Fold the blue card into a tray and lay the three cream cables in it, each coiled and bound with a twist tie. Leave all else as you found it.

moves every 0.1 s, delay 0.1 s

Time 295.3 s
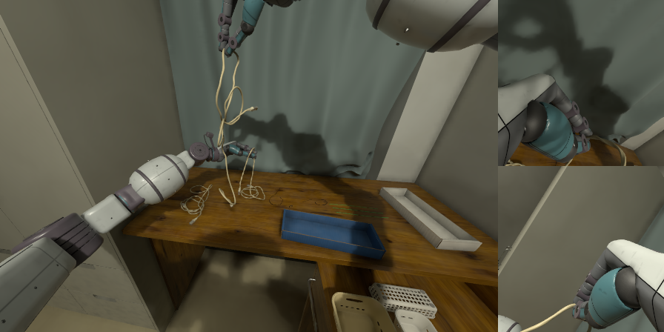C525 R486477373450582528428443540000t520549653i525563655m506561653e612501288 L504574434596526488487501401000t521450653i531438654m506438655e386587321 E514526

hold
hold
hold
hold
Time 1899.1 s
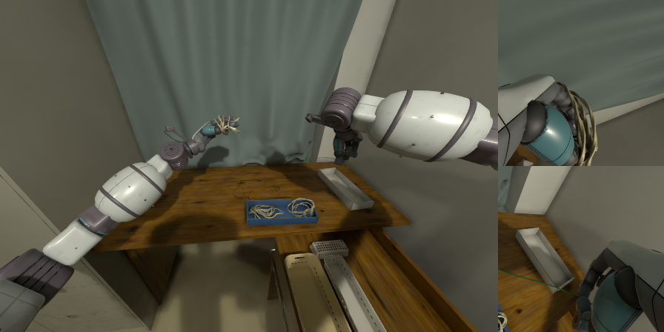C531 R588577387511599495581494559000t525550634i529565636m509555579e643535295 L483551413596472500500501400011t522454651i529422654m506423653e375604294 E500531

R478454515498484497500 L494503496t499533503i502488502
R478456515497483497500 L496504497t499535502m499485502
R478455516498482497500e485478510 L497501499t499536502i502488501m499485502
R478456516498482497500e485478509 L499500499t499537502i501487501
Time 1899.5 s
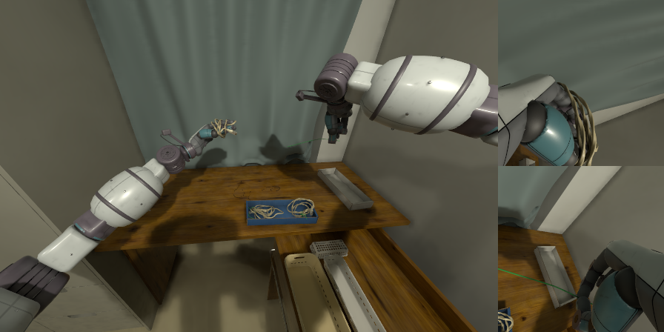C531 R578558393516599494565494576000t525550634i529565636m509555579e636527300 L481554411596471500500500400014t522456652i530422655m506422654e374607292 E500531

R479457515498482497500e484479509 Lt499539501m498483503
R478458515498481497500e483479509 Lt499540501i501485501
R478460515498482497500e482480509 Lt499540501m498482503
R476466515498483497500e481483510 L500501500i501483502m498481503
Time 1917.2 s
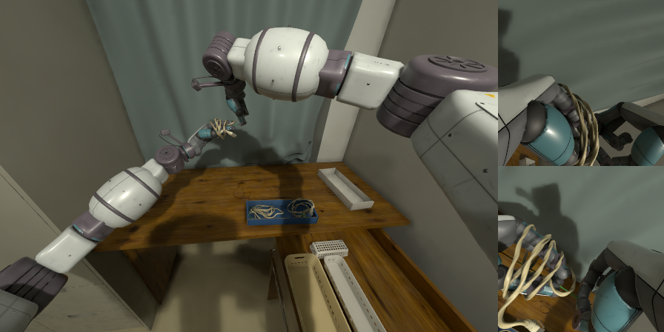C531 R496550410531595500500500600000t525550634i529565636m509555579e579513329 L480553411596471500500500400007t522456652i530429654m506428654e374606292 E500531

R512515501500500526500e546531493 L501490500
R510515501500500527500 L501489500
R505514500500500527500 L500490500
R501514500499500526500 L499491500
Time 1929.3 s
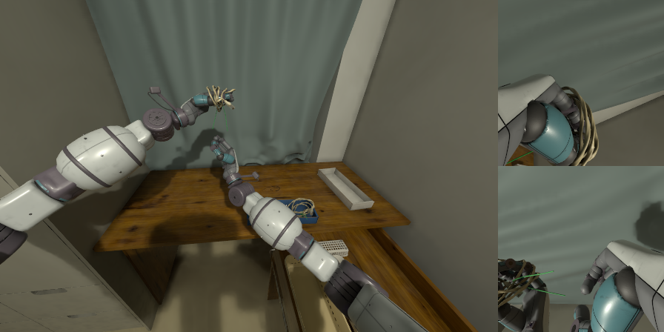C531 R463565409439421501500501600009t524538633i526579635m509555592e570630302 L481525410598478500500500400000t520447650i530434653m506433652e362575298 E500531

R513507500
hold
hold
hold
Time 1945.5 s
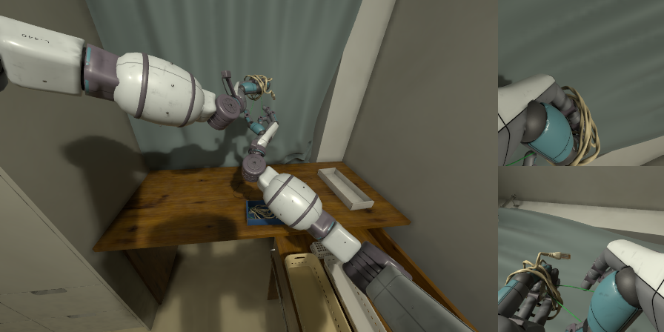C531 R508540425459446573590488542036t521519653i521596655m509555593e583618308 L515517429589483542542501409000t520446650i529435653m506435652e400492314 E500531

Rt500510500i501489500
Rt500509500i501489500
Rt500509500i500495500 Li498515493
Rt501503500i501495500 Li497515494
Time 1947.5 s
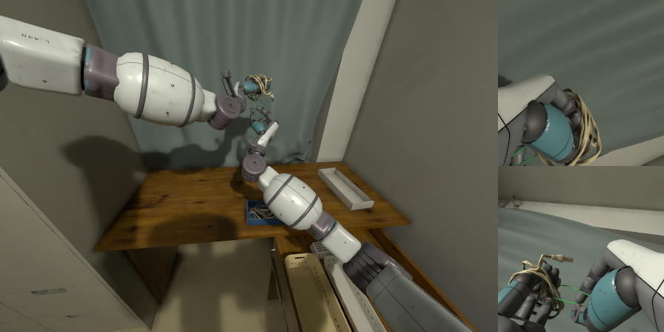C531 R508540425459446573590488542000t522545652i525570654m509555582e583618308 L515517429589483542542501409000t520445650i532436654m506437652e400492314 E500531

Rm500500504
Rm500500503
Rm500500503 Lm500506497
Ri500499500
hold
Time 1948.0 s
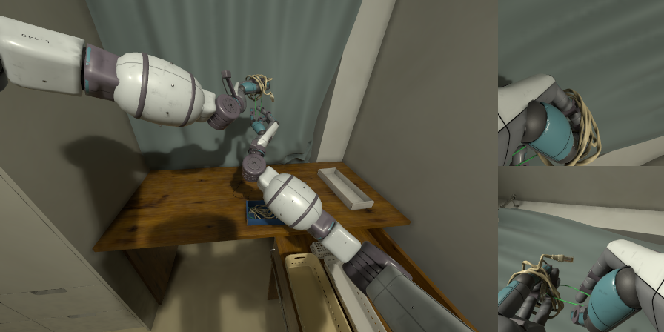C531 R508540425459446573590488542000t522544653i524572655m509554588e583618308 L515517429589483542542501409000t520445650i532436654m506437653e400492314 E500531

Rm500500501
hold
Rt500498500i500502500
R500500499t500490501i499511501m500500502
Rt500481500i498521500
Rt500480500i497521500m500500502
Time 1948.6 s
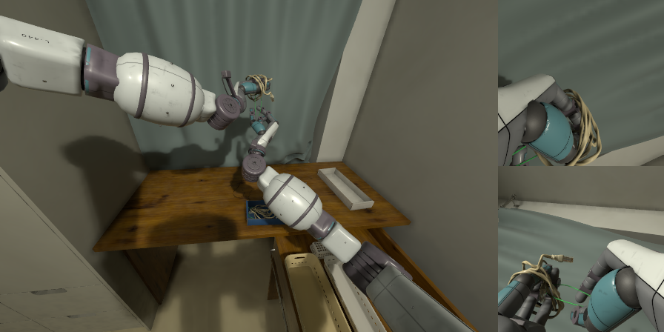C531 R508540424459446573590488542003t522541653i524574655m509554591e583618308 L515517429589483542542501409000t520445650i532436654m506437653e400492314 E500531

hold
hold
hold
hold
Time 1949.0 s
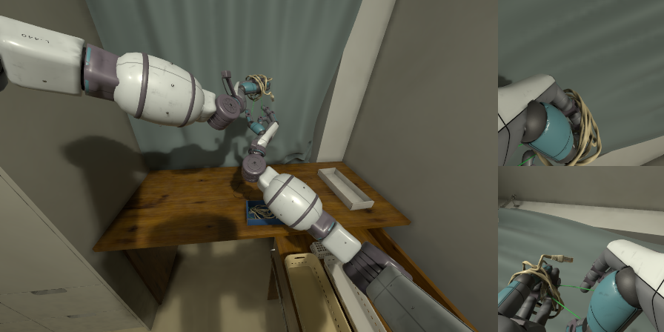C531 R508540424459446573590488542032t521522653i521594655m509554592e583618308 L515517429589483542542501409000t520445650i532436654m506437653e400492314 E500531

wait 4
R501500499
hold
hold
R500500499
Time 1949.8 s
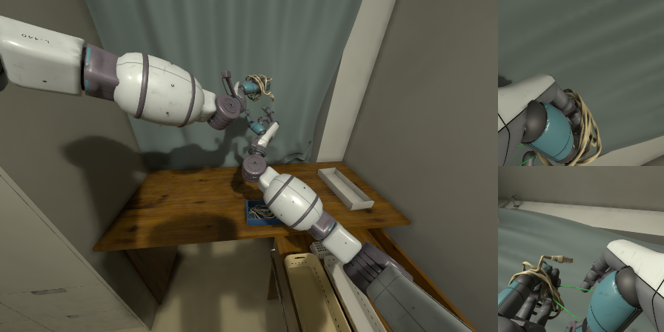C531 R508540424459446573590488542033t521521653i521595655m509554592e583618308 L515517429589483542542501409000t520445650i532436654m506437653e400492314 E500531

hold
R500500499
hold
R501500499
hold
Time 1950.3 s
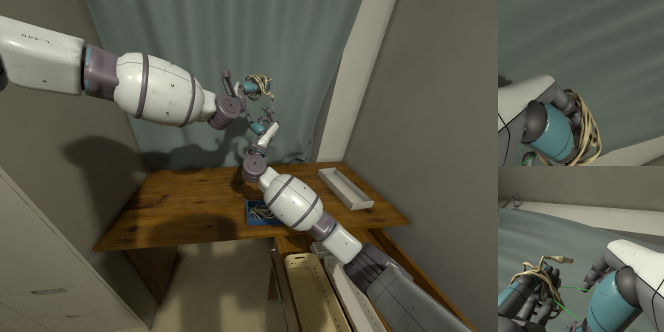C531 R508540424459446573590488542033t521521653i521595655m509554592e583618308 L515517429589483542542501409000t520445650i532436654m506437653e400492314 E500531

hold
hold
R501499498
R502499495
R502499494
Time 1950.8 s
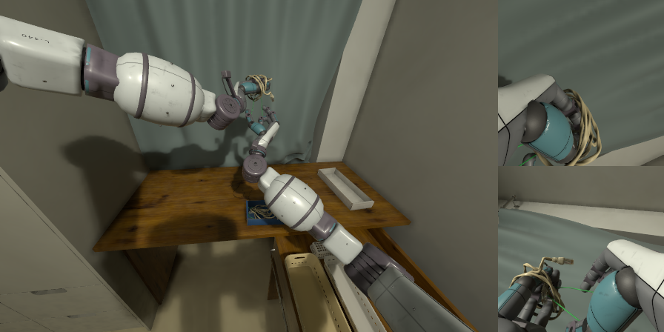C531 R508540423459446573590488542033t521521653i521595655m509554592e584618308 L515517429589483542542501409000t520445650i532436654m506437653e400492313 E500531

R502500494
R502500496
hold
R500500500
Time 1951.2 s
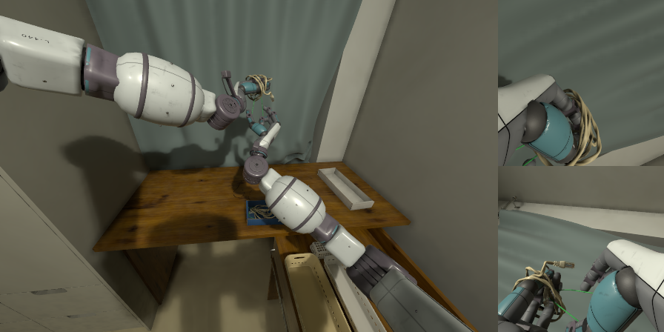C531 R509540421459446573590488542033t521521653i521595655m509554592e585619307 L515517429589483542542501409000t520445650i532436654m506437653e400492314 E500531

Rt500503500i500497500
Rt500506500i501493500
Rt500509500i501490500
Rt500511500i501493500
Rt500509500i501494500
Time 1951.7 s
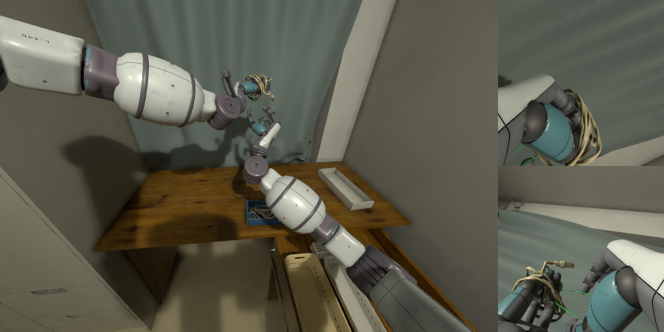C531 R509540421459446573590488542025t521526653i522588655m509554592e585619307 L515517429589483542542501409000t520445650i532436654m506437653e400492314 E500531

Rt500503500i501495500
Rt500503500
Rt500509498i501489497m500500499
Rt502520495i503479494m500500496
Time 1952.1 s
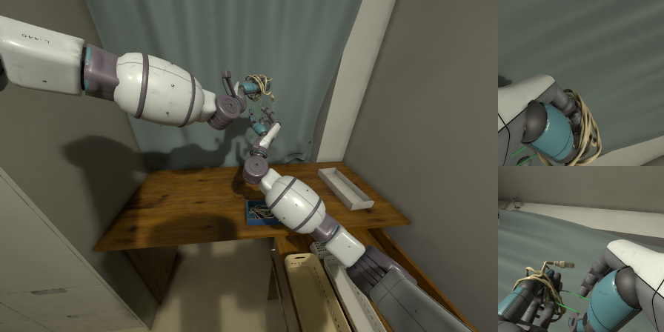C531 R509540421459446573590488542014t522534653i523582655m509554592e585619307 L515517429589483542542501409000t520445650i532436654m506437653e400492314 E500531

Rt502522493i504477492
Rt501512497i502489497m500500496
Rt498487504i497516505m499500504
hold
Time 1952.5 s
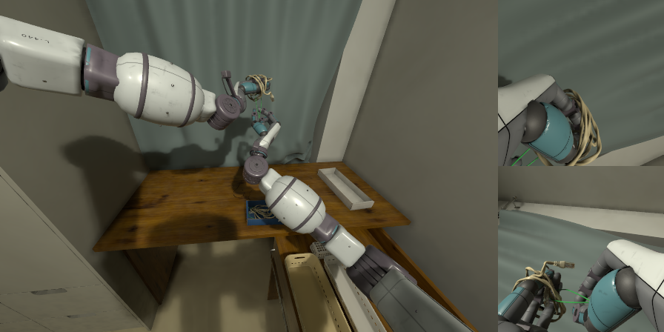C531 R509540421459446573590488542000t523549650i526565650m509554588e585619307 L515517429589483542542501409000t520445650i532436654m506437653e400492314 E500531

Rt499487503
hold
hold
hold
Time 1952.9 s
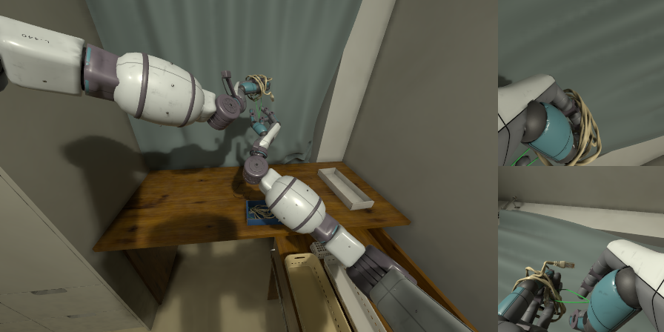C531 R509540421459446573590488542011t521536653i523580655m508554593e585619307 L515517429589483542542501409000t520445650i532436654m506437653e400492314 E500531

hold
L499500499
hold
hold
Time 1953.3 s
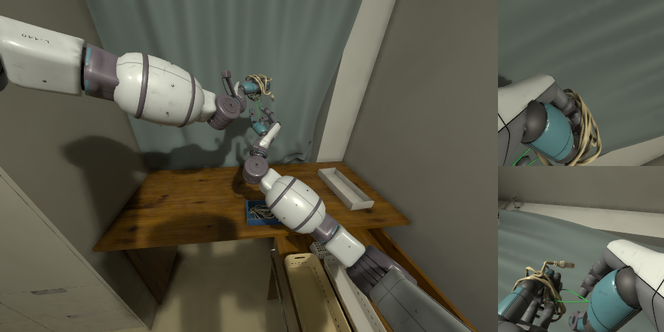C531 R509540421459446573590488542012t521535653i523580655m508554593e585619307 L515517429589483542542501409000t520445650i532436654m506437653e400492313 E500531

hold
hold
hold
hold
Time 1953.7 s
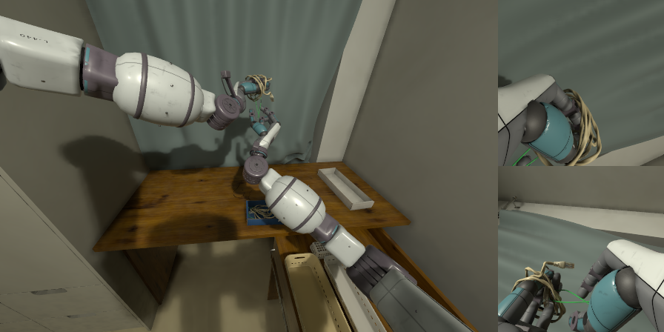C531 R509540421459446573590488542012t521535653i523580655m508554593e585619307 L515517429589483542542501409000t520445650i532436654m506437653e400492313 E500531

hold
hold
hold
hold
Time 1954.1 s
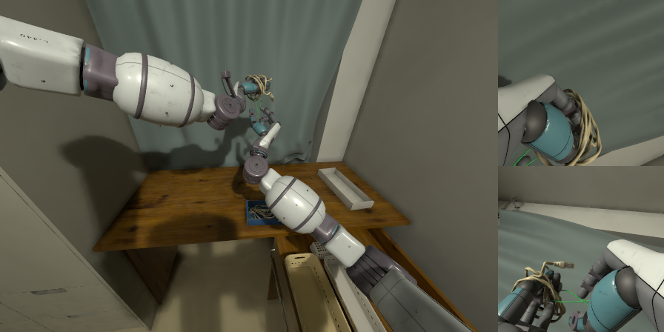C531 R509540421459446573590488542012t521535653i523580655m508554593e585619307 L515517429589483542542501409000t520445650i532436654m506437653e400492313 E500531

hold
hold
hold
hold
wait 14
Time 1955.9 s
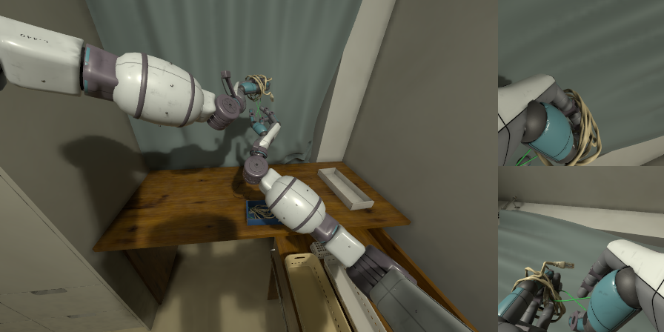C531 R509540421459446573590488542012t521535653i523580655m508554593e585619307 L515517429589483542542501409000t520445650i532436654m506437653e400492313 E500531

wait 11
R500499499t500496500i500504499
R499499498t500493500i499508499
R499498498t500492500i499508500
R499498498499499500500i499506500
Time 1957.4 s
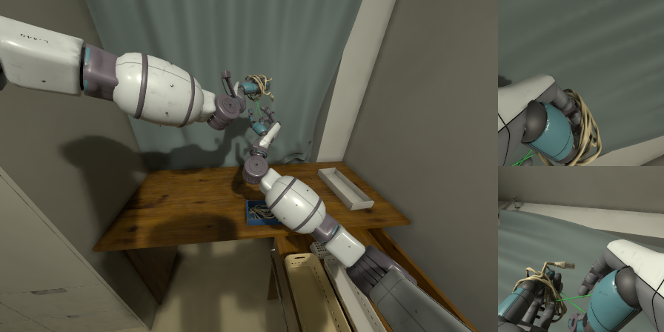C531 R509539420459446573590488542019t521531653i523585654m508554593e585619306 L515517429589483542542501409000t520445650i532436654m506437653e400492313 E500531

R500498498498499501500t500501500i500499500
R500498497497498502500t500502500i500498500
R500497497495498503500
R501497497494497504500
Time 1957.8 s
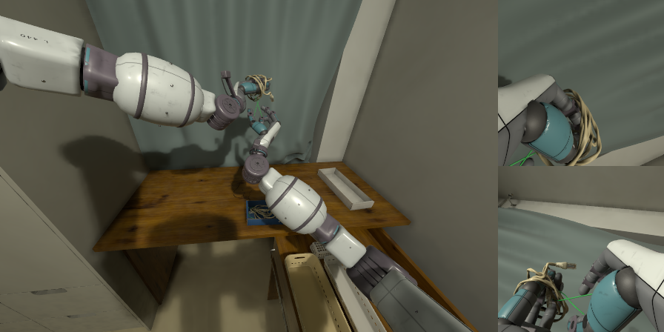C531 R509539420458448574589491544021t521529653i522587655m508554593e585619306 L515517429589483542542501409000t520445650i532436654m506437653e400492313 E500531

R500496496493496505500
R501496496492496506500
R501495496491496506500
R501496496490496506500
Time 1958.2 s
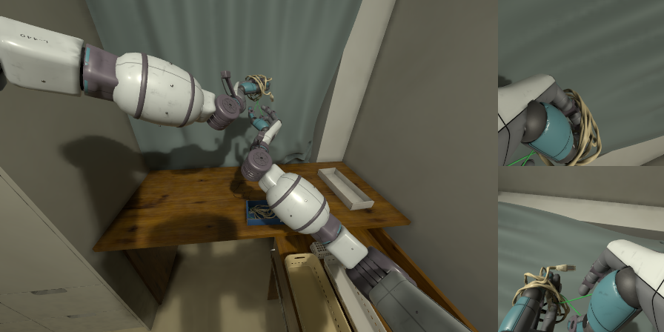C531 R509537418458452577587503549021t521529653i523587655m508554593e584620306 L515517429589483542542501409000t520445650i532436654m506437653e400492313 E500531

R501496496491496506500
R501497497494497504500
hold
hold
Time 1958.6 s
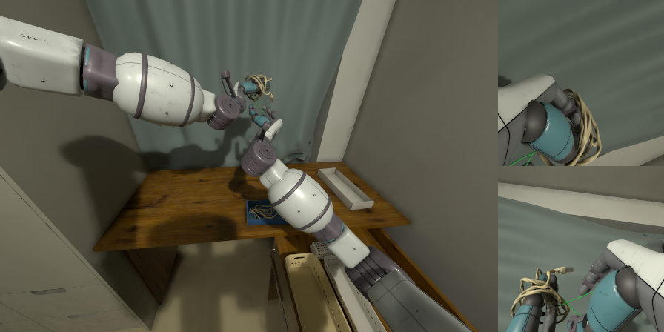C531 R509536417457458580584515552021t521529653i523587655m508554593e584620306 L515517429589483542542501409000t520445650i532436654m506437652e400492314 E500531

hold
hold
hold
hold
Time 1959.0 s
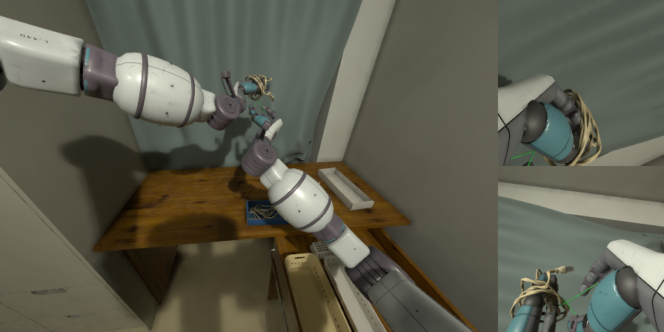C531 R509536417457458580584515552021t521529653i523587655m508554593e584620306 L515517429589483542542501409000t520445650i532436654m506437652e400492313 E500531

hold
hold
hold
hold
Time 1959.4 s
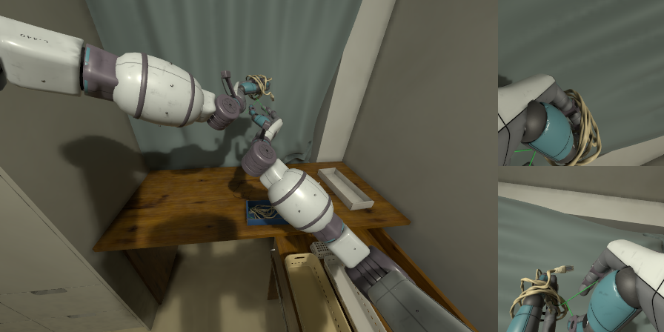C531 R509536417458458580584515552021t521529653i523587655m508554593e584620306 L515517429589483542542501409000t520445650i532436654m506437652e400492313 E500531

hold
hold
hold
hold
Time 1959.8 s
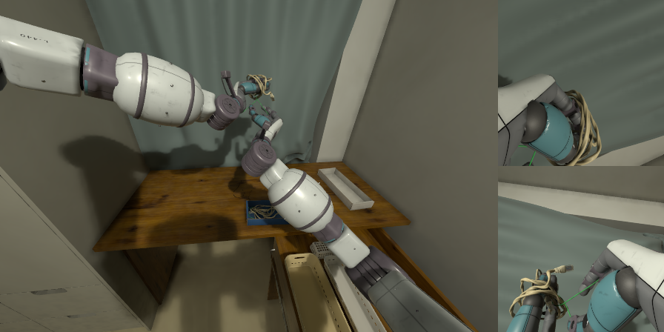C531 R509536417458458580584515552021t521529653i523587655m508554593e584620306 L515517429589483542542501409000t520445650i532436654m506437653e400492313 E500531

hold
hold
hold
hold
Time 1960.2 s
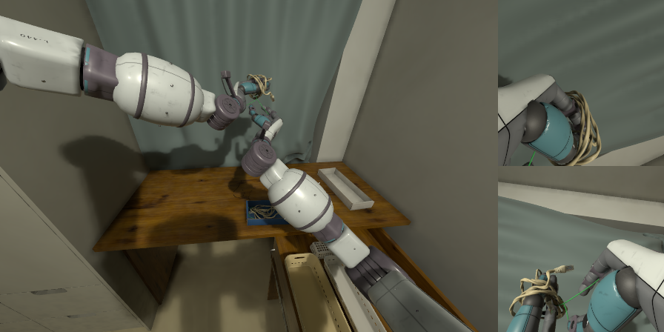C531 R509536417458458580584515552021t521529653i523587655m508554593e584620306 L515517429589483542542501409000t520445650i532436654m506437652e400492313 E500531

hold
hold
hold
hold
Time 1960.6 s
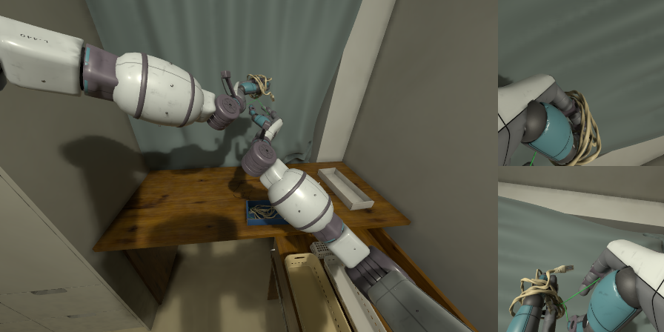C531 R509536417458458580584515552021t521529653i523587655m508554593e584620306 L515517429589483542542501409000t520445650i532436654m506437652e400492313 E500531

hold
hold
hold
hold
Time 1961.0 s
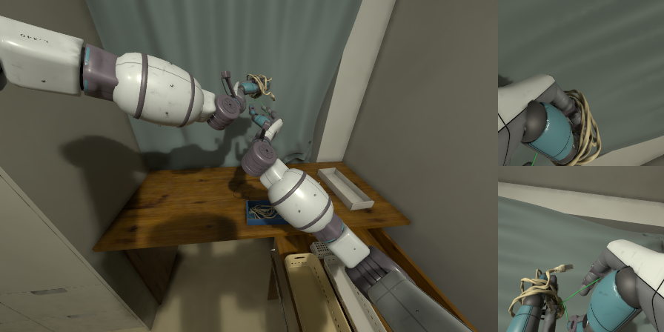C531 R509536417458458580584515552021t521529653i523587655m508554593e584620306 L515517429589483542542501409000t520445650i532436654m506437652e400492313 E500531

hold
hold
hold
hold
R504502492t500498500i499502500
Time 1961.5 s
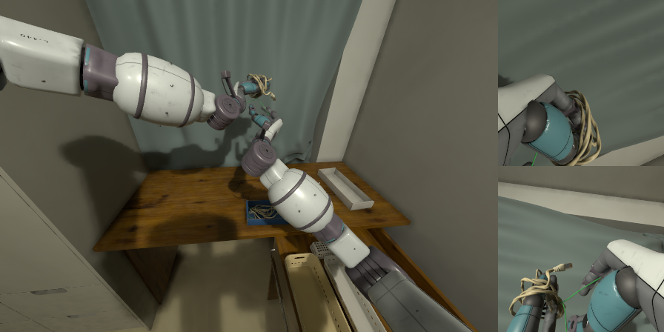C531 R509536417458458580584515552021t521529653i523587655m508554593e584620306 L515517429589483542542501409000t520445650i532436654m506437652e400492313 E500531

R509504484t500494500i499506500e513504491
R511506480t500494500i499506500e516506489
R511504480t500499500i500500499e514506489
R508503483t500499500i500501500e511506491
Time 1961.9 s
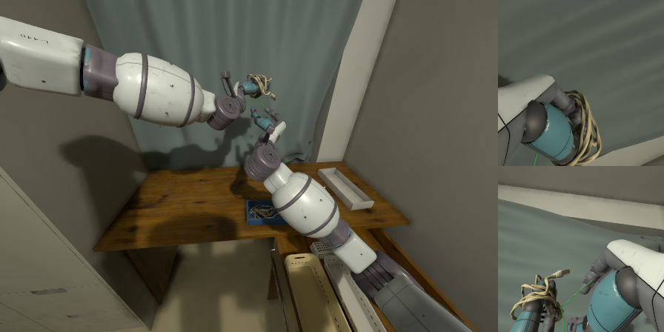C531 R512538412458458580584515552027t521525653i522591655m508554593e588621303 L515517429589483542542501409000t520445650i532436654m506437652e400492313 E500531

R506497486t500496500i499504500
R503492490t500495500i499506500
R501487493
R499483496
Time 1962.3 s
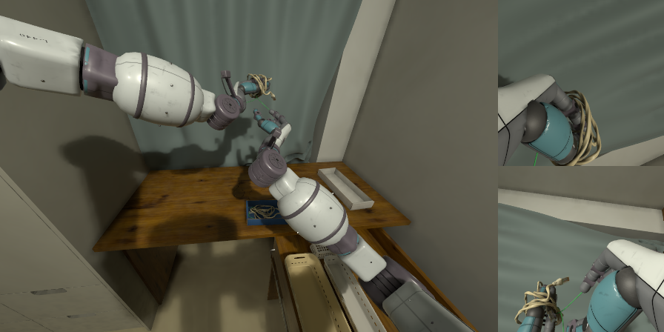C531 R515538406457458580584515552031t521523653i522593655m508554593e591622301 L515517428589483542542501409000t520445650i532436654m506437652e399492313 E500531

R498484497
R499489498
R499496499
hold
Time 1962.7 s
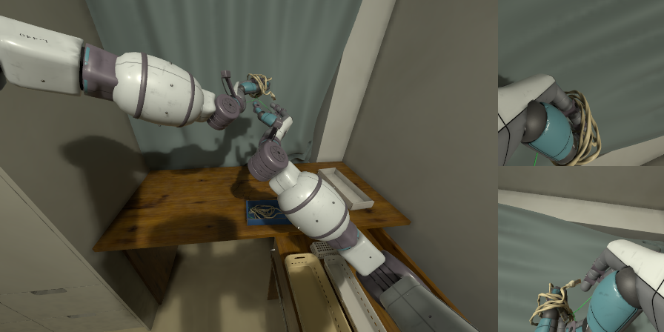C531 R515531404458458580584515552034t521520653i521596655m508554593e590620303 L515517428589483542542501409000t520445650i532436654m506437652e400492313 E500531

hold
Rt500504500i500498500 L494488500496505497500
Rt500507500i500495500 L487477500493510494500
Rt500510500i501492500 L482470499492512493500
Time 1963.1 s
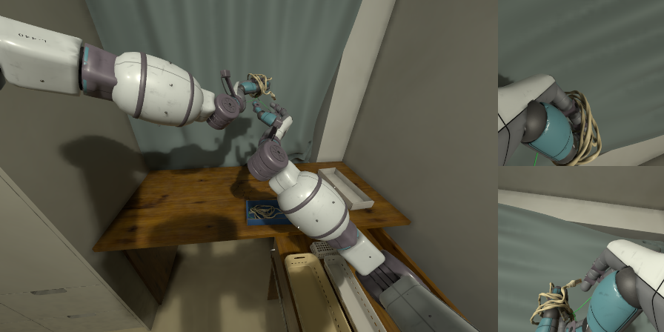C531 R514531404458458580584515552034t521520653i521596655m508554593e590620303 L515517428589483541542500409000t520445650i532436654m506437652e398492313 E500531

Rt500511500i501489500 L482472498492513493500
Rt500509500i501488500 L483472499492513493500
Rt500502499i500497499m500500499 L484472500492512493500e474527496
Rt501512497i502488497m500500497 L485472500493512493500e477530498
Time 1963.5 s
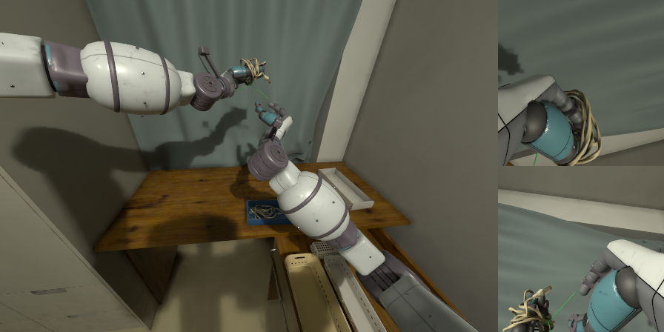C531 R514531404457458580584515552016t521533653i522585655m508554593e591620304 L508504428594476526523484404000t520445650i532436654m506437652e386499310 E500531

Rt500501500i500499500m500501500 L485471499493513493500e480538502
Rt500501501m500500501 L483475500492512493500
Rt500496501i499505501 L483472500493511493500
Rt501510498i501490498m500500498 L488483500496507495500
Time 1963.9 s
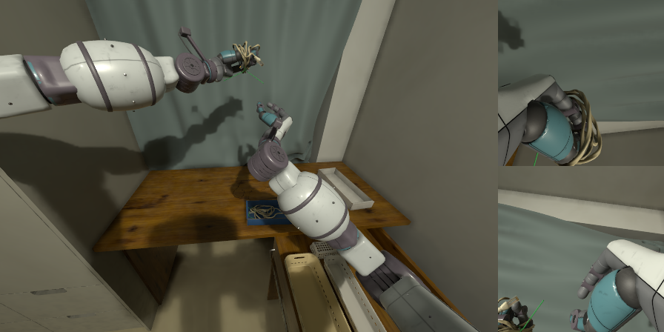C531 R514531404458458580584515552008t522538652i523579654m508554592e590620303 L503493427594470514506473404000t520445650i532436654m506437652e377513310 E500531

Rt500499500i500500501m501500500 L495495500498503498500
Rt500502500i500499500
Rt499494501i499504501m500500502
hold
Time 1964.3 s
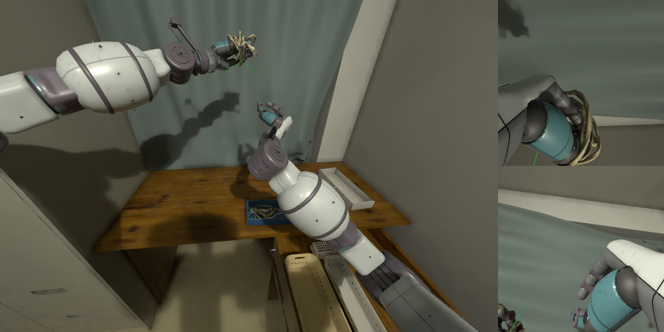C531 R514531404458458580584515552008t522539653i523579655m509554592e590620303 L499487426594466509497468405000t520445650i532436654m506437652e376521311 E500531

L500501500
hold
hold
hold
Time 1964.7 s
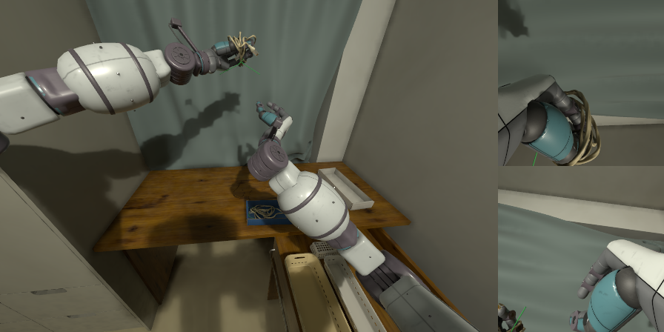C531 R514531404458458580584515552011t521536653i523580655m508554593e590620303 L499487426594466509497468405000t520445650i532436654m506437652e376522311 E500531

hold
hold
L500501500 E500499
E500487
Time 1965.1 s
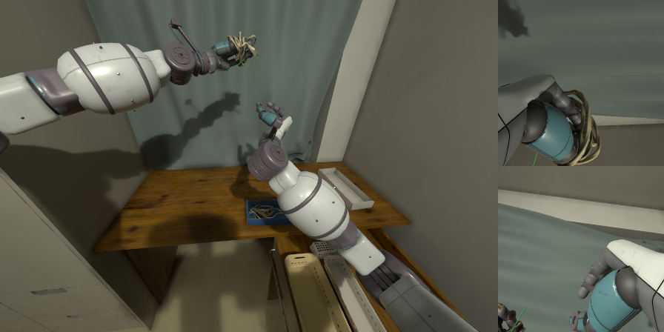C531 R514531404458458580584515552011t521536653i523580655m508554593e590620303 L499487426594466509497468405000t520445650i532436654m506437652e376522312 E500531

E500471
E500462
E500469
hold
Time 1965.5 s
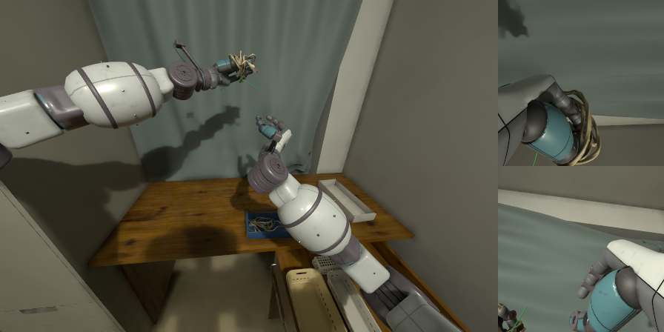C526 R514533403458458580584515552011t521536653i523580655m508554593e590622303 L499489426594466509497468405000t520445650i532436654m506437652e376524311 E500526

hold
hold
hold
hold
hold
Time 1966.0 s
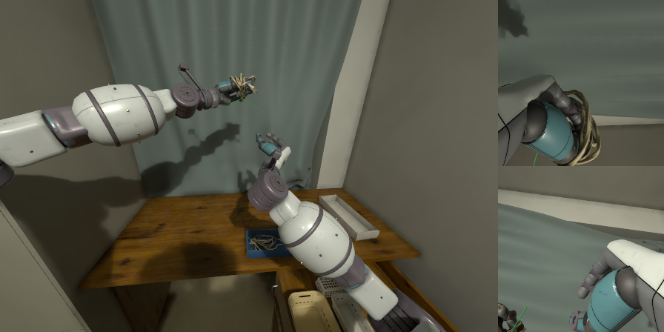C522 R514534403457458580584515552011t521536653i523580655m508554593e590623303 L499491426594466509497468405000t520445650i532436654m506437652e376525311 E500523

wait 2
R498499502501500502500e500496503
R495498504501499505500e498494506
R492497506502498508500e495492508
R489497508502498510500e493491510
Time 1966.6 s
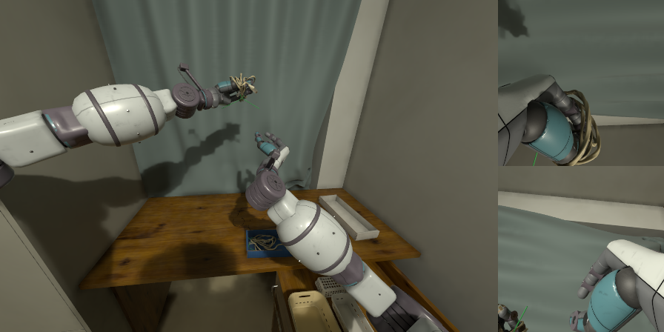C522 R513534404458456579583517553011t521536653i523580655m508554593e590622304 L499491426594466509497468405000t520445650i532436654m506437652e376525311 E500523

R487495510503497512500e492488513
R486495511503497514500e490486515
R484494512504496516500e489483516
R482493512505496517500e488481517
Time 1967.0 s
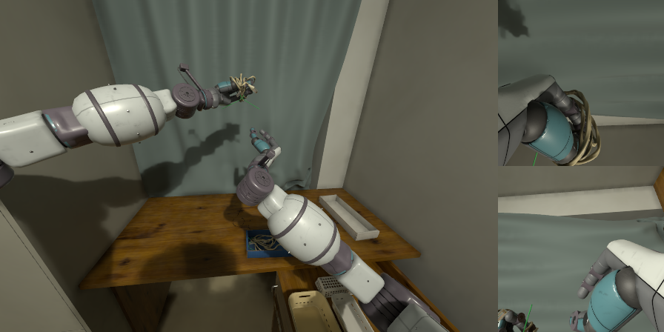C522 R508531408465444575576530558011t521536653i523580655m508554593e586618309 L499491426594466509497468405000t520445650i532436654m506437652e376525311 E500523

R481492512506496518500e487479518
R481492512506495518500e486478518
R481491512507495519500e486476518
R482491511507495519500e486475517
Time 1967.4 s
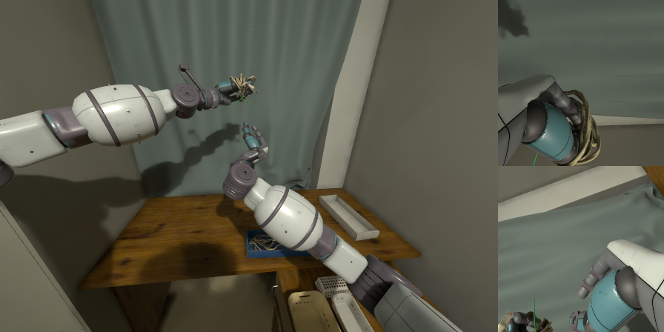C522 R501527413477430567562543566011t521536653i523580655m508554593e581609316 L499491426594466509497468405000t520445650i532436654m506437652e376525311 E500523

R482491510508494519500e486475516
R482490509508494518500e486475515
R484491509508494517500e487475514
R485491508508494515500e488476513
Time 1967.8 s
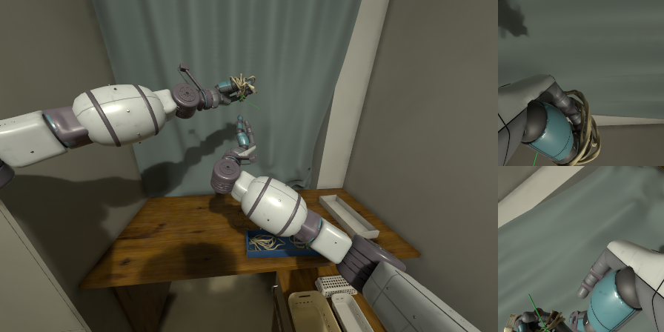C522 R495523417491419558546548575011t521536653i523580655m508554593e575599323 L499491426594466509497468405000t520445650i532436654m506437652e376526311 E500523

R487491506508494514500e489478511
R489491505507495513500e490480509
R491492504506495511500e491482508
R493493504505496508500e494485506
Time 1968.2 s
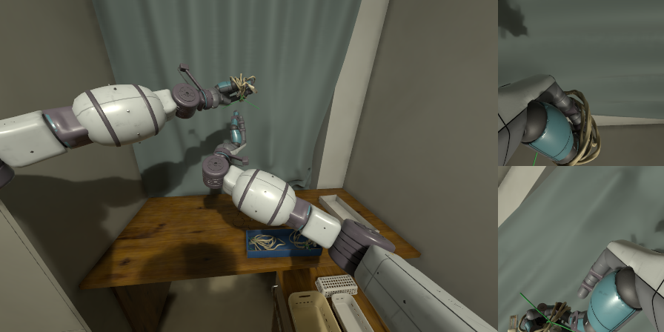C522 R489519419506411546528546584011t521536653i523580655m508554593e569590328 L499491426594466509497468405000t520445650i532436654m506437652e376525311 E500523

R495495503504497506500e495488505
R496495502503497505500e496491503
R497498501502498503500e498495502
hold
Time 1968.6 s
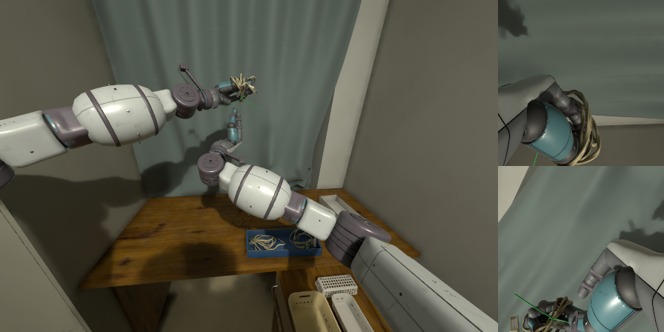C522 R487517420512410541520543588011t521536653i523580655m508554593e567585330 L499491426594466509497468405000t520445650i532436654m506437652e376526311 E500523

hold
hold
hold
hold
